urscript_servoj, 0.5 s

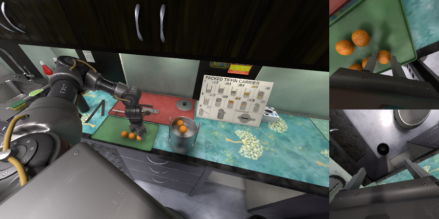R joints -4 133 -6 119 -57 31 128, 355 -524 327, 0 0 -100, 0 100 0, 110. L joints 94 59 -125 120 -61 -13 -53, 385 392 40, -1 0 -100, -36 -93 0, 40. Torso joints 798. Base. Head 33 44. Camera 119 44 658, 61 39 -69, 54 -84 0
servoj([-0.0774, 2.3133, -0.1016, 2.0815, -1.0025, 0.5402, 2.2334]) # right
rq_move(0) # right
servoj([1.6379, 1.0250, -2.1784, 2.1014, -1.0725, -0.2322, -0.9312]) # left
rq_move(163) # left
set_torso([0.798])
set_base([0.000, 0.000, 0.0000])
set_head([0.5704, 0.7680])

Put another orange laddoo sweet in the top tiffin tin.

servoj([-0.0764, 2.3128, -0.1027, 2.0817, -1.0026, 0.5399, 2.2327]) # right
servoj([1.6727, 1.0292, -2.1671, 2.1273, -1.1071, -0.2098, -0.9050]) # left
rq_move(176) # left
set_base([0.000, 0.000, -0.0001])
